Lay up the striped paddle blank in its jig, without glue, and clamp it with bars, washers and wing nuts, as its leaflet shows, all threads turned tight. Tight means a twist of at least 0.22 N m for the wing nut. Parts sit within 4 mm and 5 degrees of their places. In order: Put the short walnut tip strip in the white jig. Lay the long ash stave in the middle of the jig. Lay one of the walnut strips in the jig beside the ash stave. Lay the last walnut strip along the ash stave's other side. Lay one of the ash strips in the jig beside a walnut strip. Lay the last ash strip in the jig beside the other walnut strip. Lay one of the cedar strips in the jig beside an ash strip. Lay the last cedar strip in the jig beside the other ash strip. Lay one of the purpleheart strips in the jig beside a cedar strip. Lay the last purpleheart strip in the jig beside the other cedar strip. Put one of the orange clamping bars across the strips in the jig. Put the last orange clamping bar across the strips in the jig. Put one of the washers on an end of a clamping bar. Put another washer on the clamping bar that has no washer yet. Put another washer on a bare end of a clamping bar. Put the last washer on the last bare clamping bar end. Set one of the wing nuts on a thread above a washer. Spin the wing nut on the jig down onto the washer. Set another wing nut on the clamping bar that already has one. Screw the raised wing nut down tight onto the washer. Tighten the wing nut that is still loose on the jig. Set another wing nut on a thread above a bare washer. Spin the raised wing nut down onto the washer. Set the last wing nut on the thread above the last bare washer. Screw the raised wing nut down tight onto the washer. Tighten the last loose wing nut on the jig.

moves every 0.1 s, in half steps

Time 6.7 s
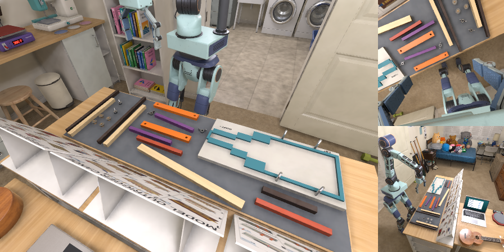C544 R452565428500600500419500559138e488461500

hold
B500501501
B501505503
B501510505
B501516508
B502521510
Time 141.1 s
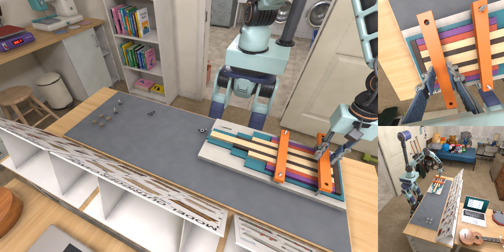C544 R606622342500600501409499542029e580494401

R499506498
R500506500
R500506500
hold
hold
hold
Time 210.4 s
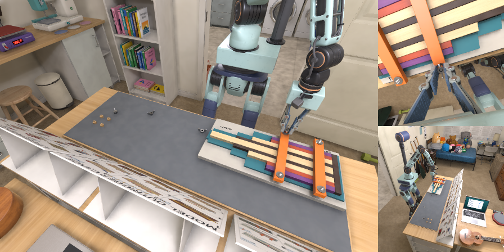C544 R589626377500600500415500553015e571481418

hold
R500502500500504500500
hold
hold
R500502500500498500510
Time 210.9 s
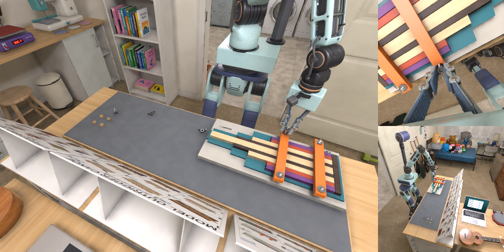C544 R589626377500600501422499563015e572481419

R500502500500498500507
hold
hold
R500498500
R502486499
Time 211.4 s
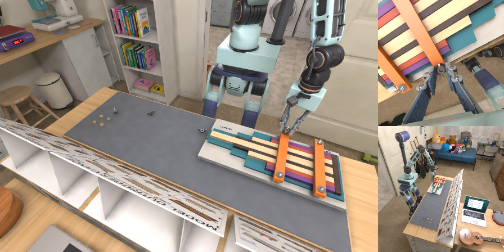C544 R589626377500600501422499562023e572481419

R502474499500502500500
R500474500
R500480500
R500490500
hold
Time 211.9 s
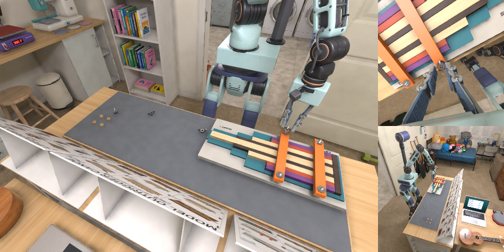C544 R590621377500600501422499563023e571478422

hold
hold
R489500510500500500477
R478500519
R473502522
R477506517
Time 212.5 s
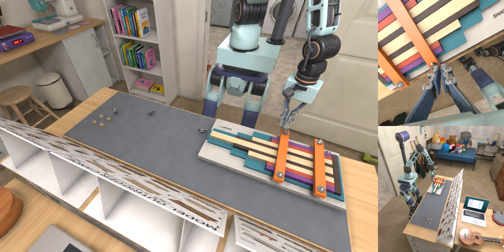C544 R585621381500600500422500563000e569477424

R487510510
R502514504
R526514512500498500500
R549508519e525504502
R559502499500498500500e527508496
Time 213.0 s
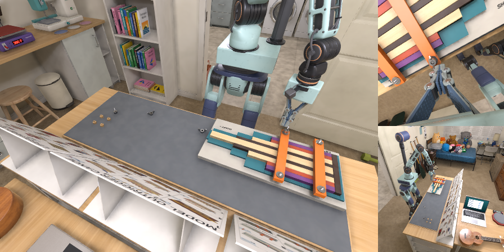C544 R591624384500600500422499562000e572477423

R554500468500496500500e524516485
R530500442e508522474
R498502435500498500500e491522471
R462500447497498499500e474514477
R443500467497496499500
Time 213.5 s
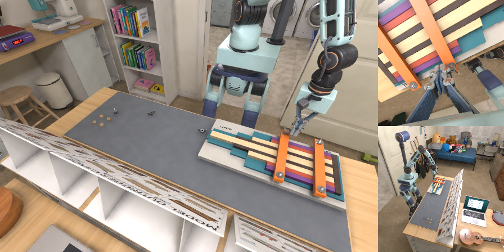C544 R592624371500600500420499560000e572482417

R436500505
R444500535500498500500
R470500558
R502500565500496500500
R538500553501496502500
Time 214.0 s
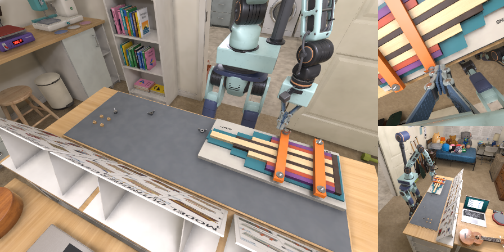C544 R584624382500600500419500558000e567478421

R559500532501496502500
R565500494
R556502463500498500500
R528502441502496499500
R494500435
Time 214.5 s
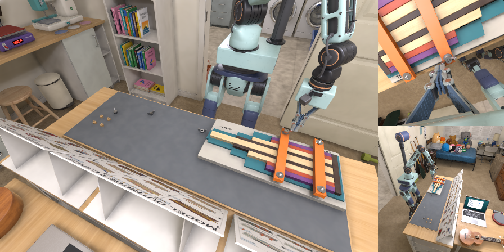C544 R596624376499600501417499556000e575481420

R460500448499498498500
R440500471497498499500
R437500507
R447500538498496501500
R472500559
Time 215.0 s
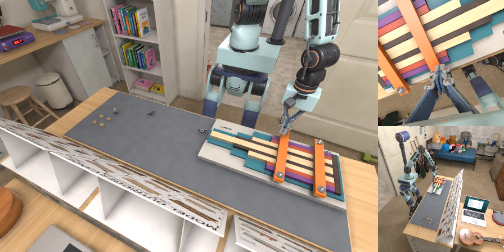C544 R583624376500600500416500554000e567480418

R508500565500498500500
R541500551502498499500
R560500529503496501500
R564500490
R555502461500496500500
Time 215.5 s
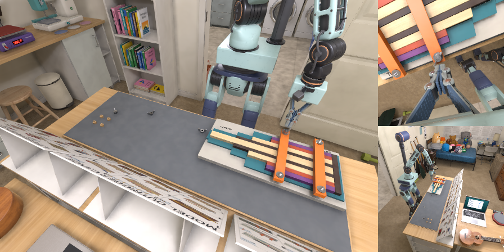C544 R594624382499600500414499552000e573478422

R525500440
R492500435
R459500449499498498500
R439500473499496498500
R437500512
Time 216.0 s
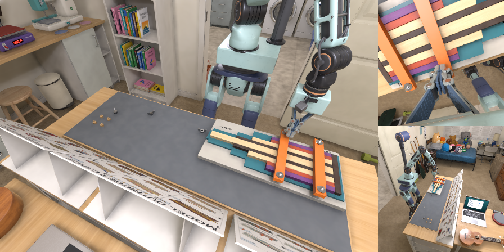C544 R588624370500600500413500549000e569482416

R449500541498498501500
R474500563501496502500
R508500565
R541502549501498502500
R562500524500498500500
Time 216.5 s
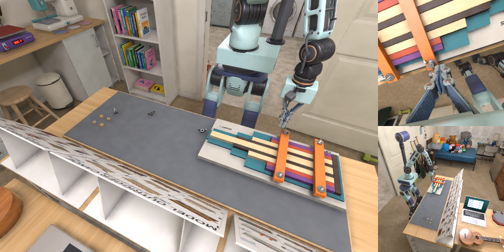C544 R588624384500600499412500547000e569478422

R565500488502496499500
R553500458e516522477
R524500438500498500500e499524470
R488502435500498500500
R458500451499496498500
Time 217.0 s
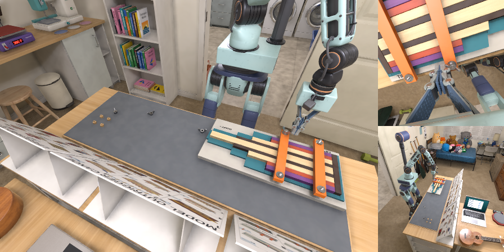C544 R594624372499600500411499545000e572482417

R439500478
R439500515498498501500
R452500540498498501500
R476498533
R493494510
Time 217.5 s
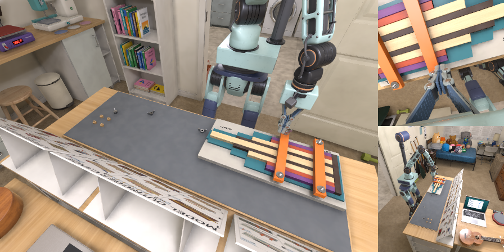C544 R583624376500600499410500543000e565480419

R502484495
R502478495
R501484497
hold
hold
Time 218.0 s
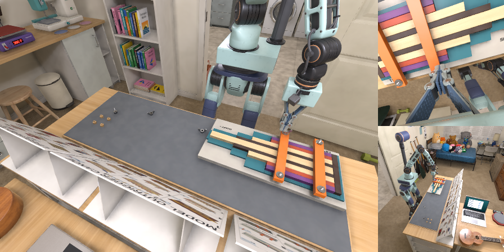C544 R583621375500600500410500543000e565478421

hold
R481490507500498500525
R458482513
R426484521500494500500
R404494527500490500500
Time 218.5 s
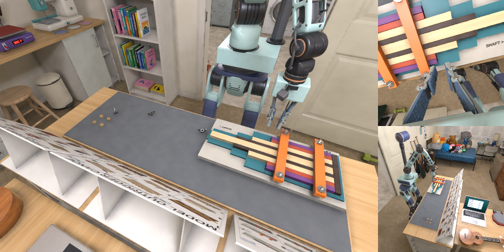C544 R572618378500600500408500540025e560475424

R394498529500488500500
R393500530501486502500
R393500530503484501500
R394500529501484502500
R393500530501484502500
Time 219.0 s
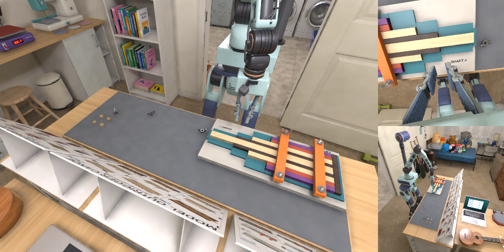C544 R543618386500600500404500527025e544473431

R393500530501484502500
R393500530500484500500
R395500531500484500500
R395500531501484502500
R393500530501484502500
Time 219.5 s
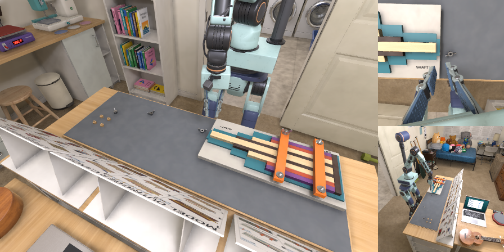C544 R515618395501600500401501512025e529473438

R392500528501484502500
R393500530501484502500
R394500529501484502500
R394500529501484502500
R393500530499484503500
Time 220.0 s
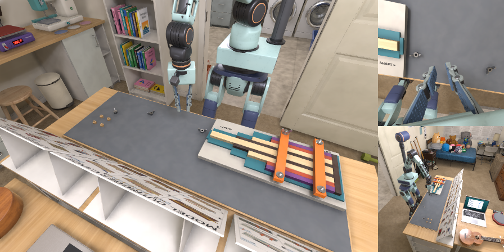C544 R486618403501600501400501497025e514477446

R394500529499484503500
R395500531501484502500e446526536
R393500530500484500500e445530534
R391500531500484500500e450532530
R394500529501484502500e454534528
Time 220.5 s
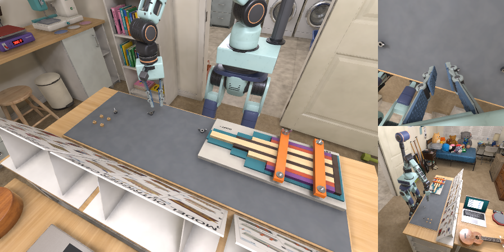C544 R457618411501600501402501481025e500484455

R396500528499484503500e455536527
R394500529499484503500
R393502530501484502500
R393502530501486502500
R393502530499486503500
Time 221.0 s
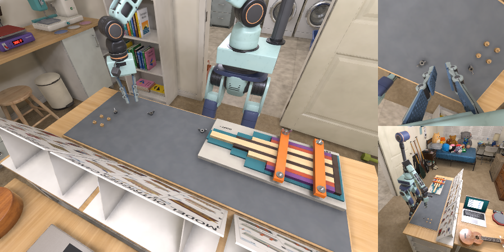C544 R428618419501600501405501467025e487497461

R395504531499486503500
R395516531501486502500
R403530528501488502500
R431546517499492503500
R459554510
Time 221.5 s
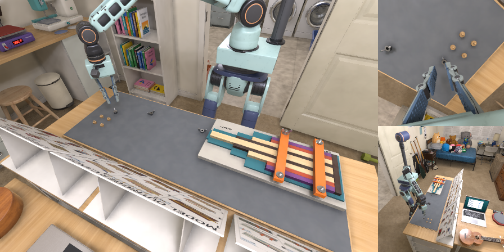C544 R405626426501600500409501458025e476517462

R482546504
R494530501
R499512498
R502504499
R502500499500500500500
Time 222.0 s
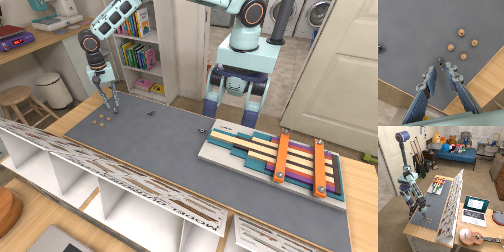C544 R404631426500600500409500458025e474522462

R500500500
hold
R500504500
R500518500
R500532500
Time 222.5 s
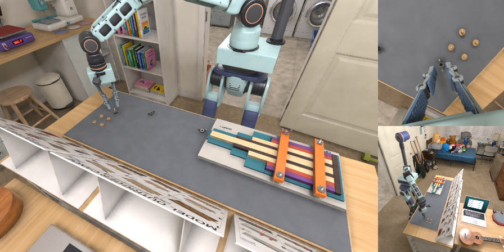C544 R403634427500600500409500458025e473523462

R499540498
R499538498
R500530500
R500520500
R500510500
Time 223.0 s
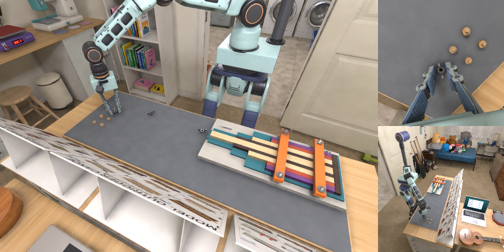C544 R403642426500600500409500458025e472529461

hold
hold
R500500500500500500475
hold
hold
hold
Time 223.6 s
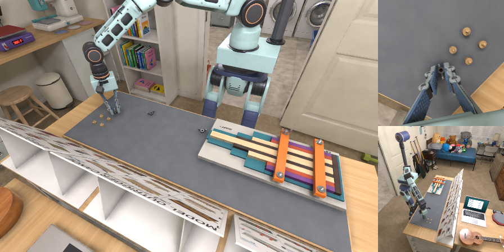C544 R403642426500600500409500458016e472529461

hold
hold
R500494500
R500474500
R502448499
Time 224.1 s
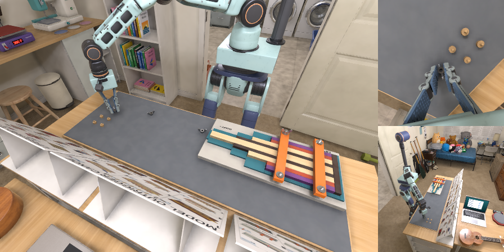C544 R403638426500600500409500458015e472528461

R513422494
R528408485
R554422468e531422501
R578448455e533428496
R588476448
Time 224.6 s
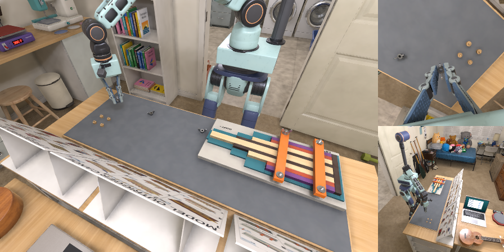C544 R417620419499600500409499458015e480508461

R595490443
R597498444
R597500444
R597500444
R596500445
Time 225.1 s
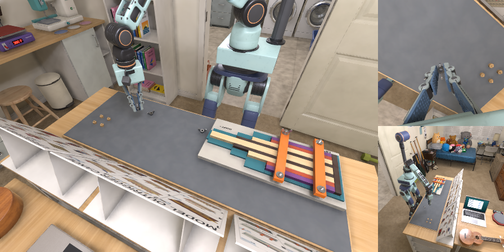C544 R443619403499600500409500458015e490496454

R596500445
R596500445
R597500444
R596498445
R596500445
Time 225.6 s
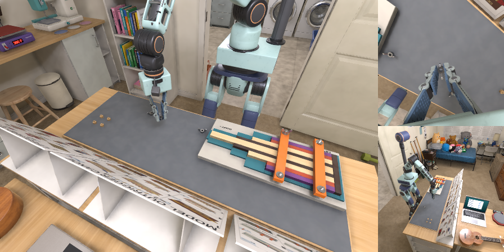C544 R468619388499600500409500458015e500489444

R596500445
R596500445
R596498445e532494465
R596500446
R595502447
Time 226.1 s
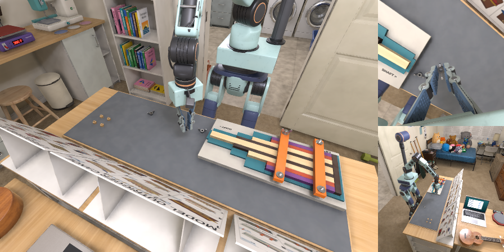C544 R494619374499600501409500458015e510486433

R597500444
R597498444
R597500444
R596500445499500498500
R596500445
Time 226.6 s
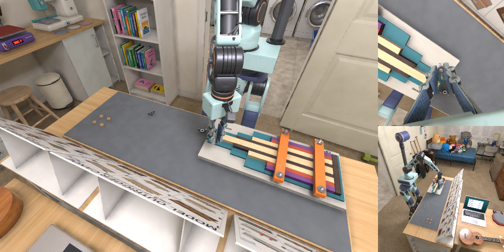C544 R520619358500600501409500458015e522487422

R596500445
R596500446
R597500444
R597500442
R596500445
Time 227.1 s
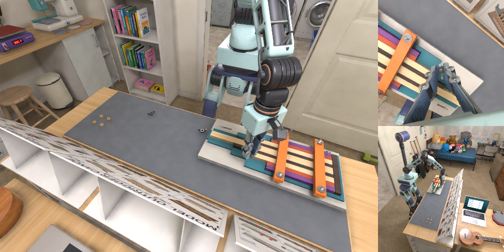C544 R546619343500600501409500458015e535492410

R594500445
R595502447
R582506453
R565508463
R535514480e514524483
